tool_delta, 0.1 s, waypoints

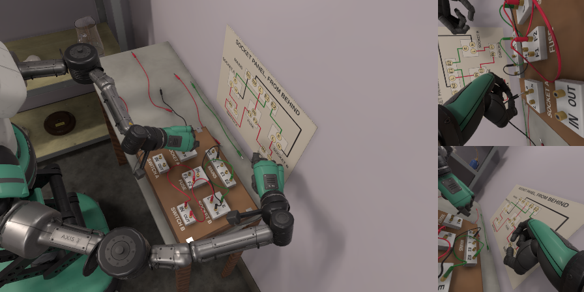R 172 731 433, -4 82 58, -5 -58 81, 5, tips 17 32 106, 18 62 108, 6 43 74, -10 40 66, -22 39 60. L -22 803 588, 15 64 75, -98 0 20, 0, tips 18 -37 106, 19 -54 108, 7 -45 63, -10 -43 56, -22 -41 51. Base. Camera 900, 8 82 57, 99 -10 0

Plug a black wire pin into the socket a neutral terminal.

R500500500502500500501t500498501i500500500m500500499r499500500l501500500 L504500504500500500500t501495498i501506496m500501500r500500499l500500500 B500500499
